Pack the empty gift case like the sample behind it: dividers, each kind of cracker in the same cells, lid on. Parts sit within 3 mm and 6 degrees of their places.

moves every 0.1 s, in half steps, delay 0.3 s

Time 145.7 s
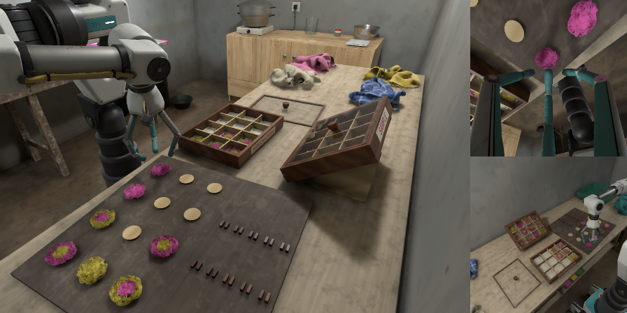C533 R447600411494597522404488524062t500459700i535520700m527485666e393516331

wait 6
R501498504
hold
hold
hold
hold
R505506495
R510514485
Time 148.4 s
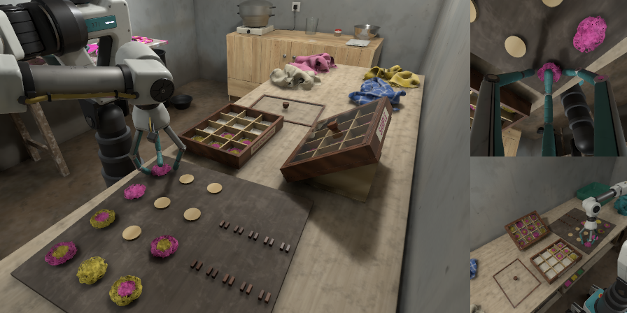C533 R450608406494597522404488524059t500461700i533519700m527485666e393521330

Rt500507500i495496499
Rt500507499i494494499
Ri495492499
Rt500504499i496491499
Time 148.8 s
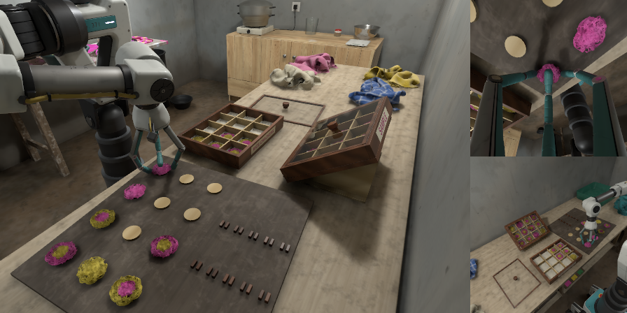C533 R450608406494597522404488524054t500466700i530519700m527485666e393521330

Rt500503499
hold
hold
hold
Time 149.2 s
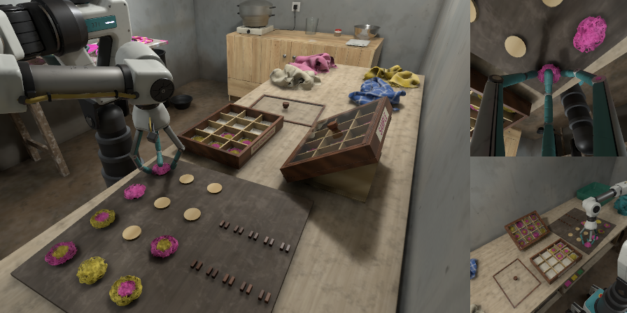C533 R450608406494597522404488524054t500466700i532518700m527485666e393521330

R499482504
R503464509
R512450530492500497500
R524448556484498496500e573448525
R541452589477498494500
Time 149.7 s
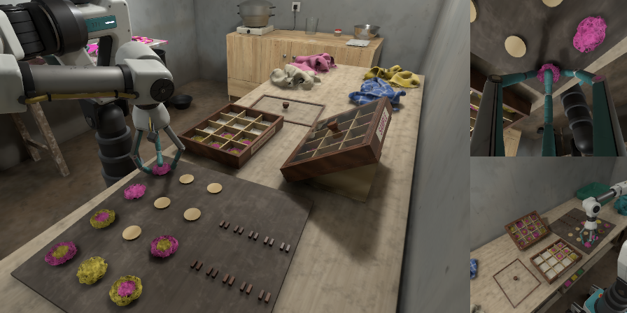C533 R450608406494597522404488524055t500466700i532517700m527485666e393521330

R556460614469498491500
R561464631465500491500
R562468635463500490500
R562468637465500489500e671422664
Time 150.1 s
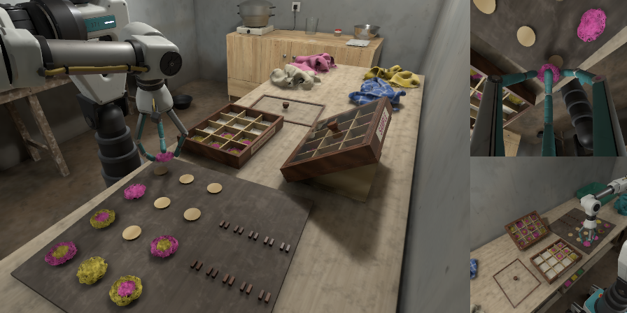C533 R455599415496599513403493525055t500466700i532517700m527485666e411510337

R562468637465498489500e649428680
R562470637465498489500
R560472635465498489500
R553486619469498489500
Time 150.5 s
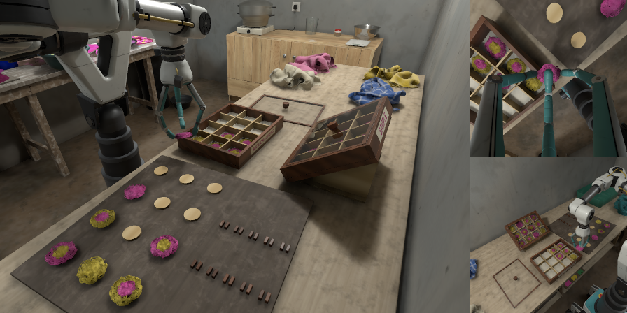C533 R465595432500600495403501525055t500466700i532517700m527485666e434501355

R542504599475498490500
R527524565483500493500
R515534535
R506530513
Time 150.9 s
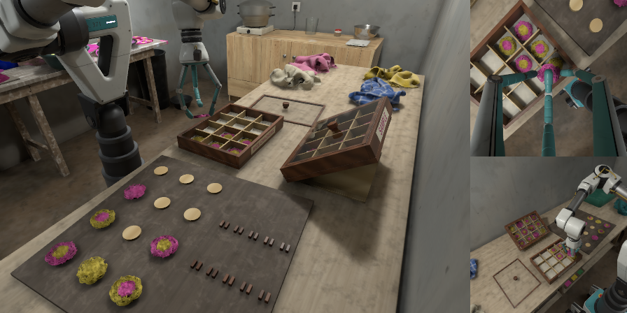C533 R476590454507596474403513522055t500466700i532517700m527485666e456491393

hold
hold
hold
hold
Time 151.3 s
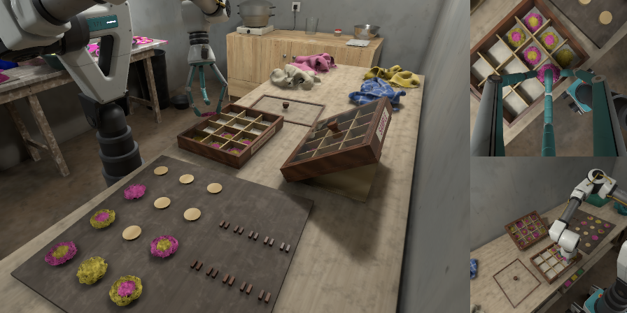C533 R479595460508595469404516522055t500466700i532517700m527485666e460494401

hold
hold
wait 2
R498510502
R498520502500498500500
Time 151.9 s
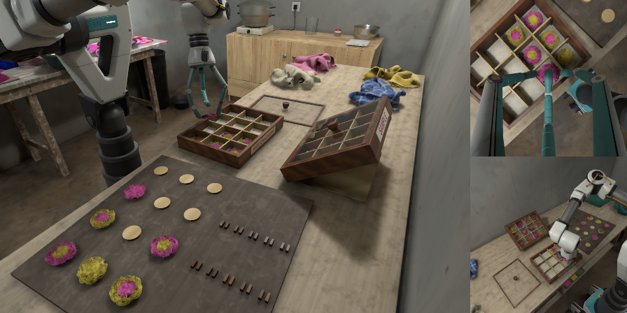C533 R479595460509595469404516522055t500466700i532517700m527485666e460494401

R498532502
R498538502
R498538502
R498534502502500500500
R500528502
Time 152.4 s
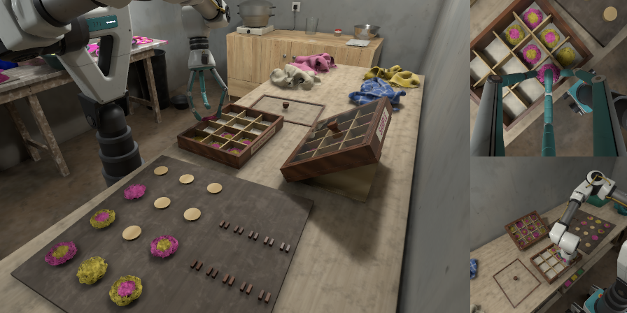C533 R479598460509595469404516521055t500466700i532517700m527485666e460495401

R500522502
R500516502
hold
hold
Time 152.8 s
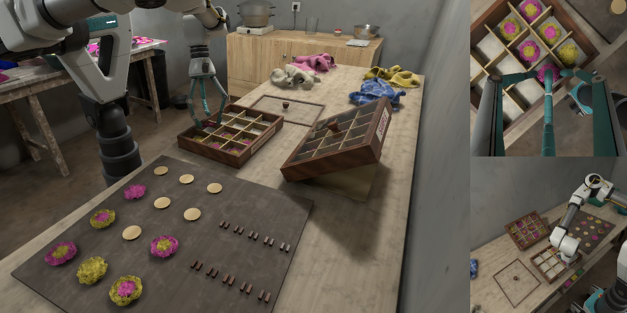C533 R479604460509595470403516521055t500466700i532517700m527485666e461498401

hold
hold
Rt500494500i500500501
Ri500500501
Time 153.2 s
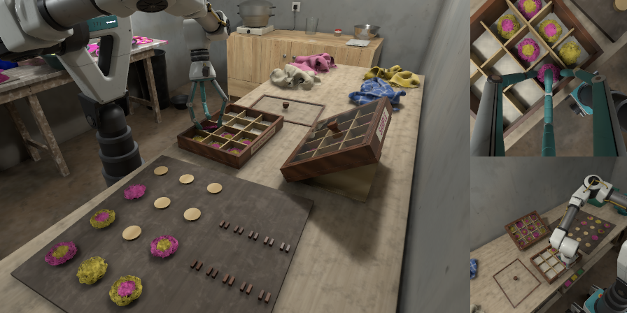C533 R479606460509595470404516521055t500466700i532517700m527485666e462500402

Rt500493500i500500499
Rt500497500i500500499
Rt500501500i501501499
Rt500502500
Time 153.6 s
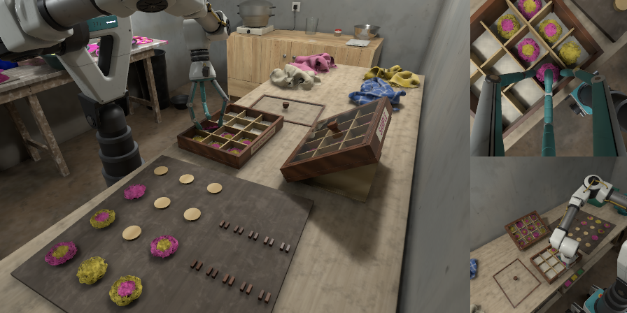C533 R479606460509595470404515521058t500460700i532517701m527485666e462500401

Ri501501500
hold
Ri500501500
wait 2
R500482502
R496466497
R489446482502500500500
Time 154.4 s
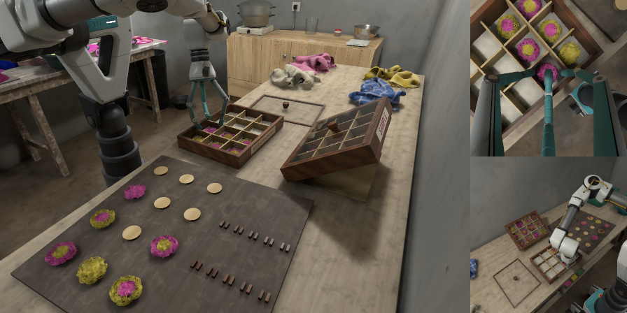C533 R479606460509595470404516521059t500460700i532519700m527485666e462500401

R475438462506500501500
R458448431512500504500
R444466402517502505500
R433482385519502507500
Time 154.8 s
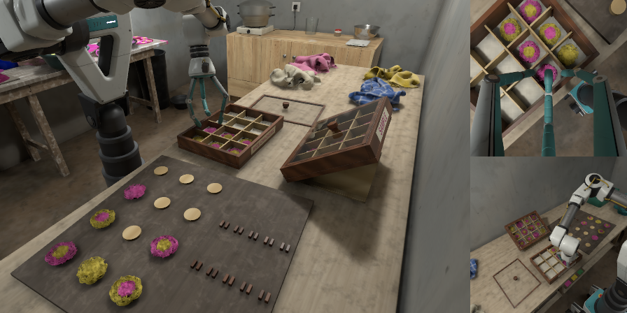C533 R478601458509595471404515521059t500460700i532519700m527485666e459496397

R430490378521502507500e396508331
R425494379521502507500e380516334
R427494380521504507500e361524337
R427494380521504507500e342530344
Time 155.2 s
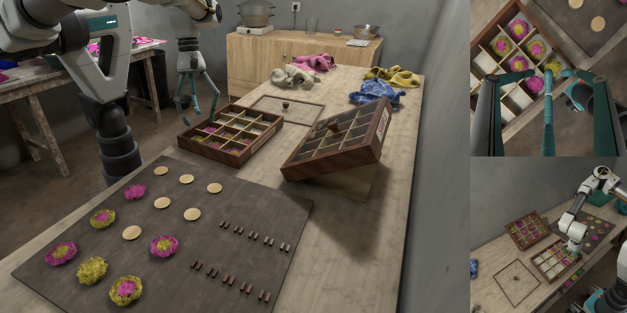C533 R471596446507597478403512523059t500460700i532519700m527485666e451494379

R429494380521502507500e325536358
R427494380521502507500
R427494382521502507500
R429494380519502507500
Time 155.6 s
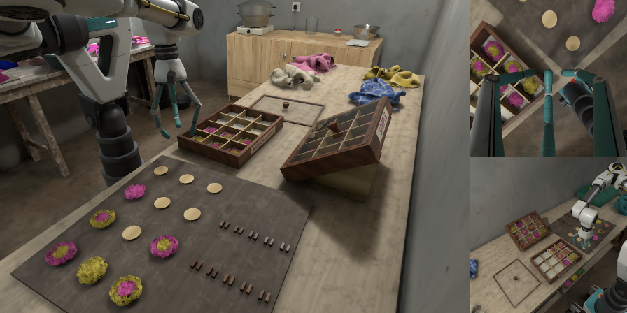C533 R458595424503600492403505526059t500460700i532519700m527485666e422498347

R431496382519502507500
R436506391517502505500e306558460
R443518406516502504500e335550479
R461532437512502504500
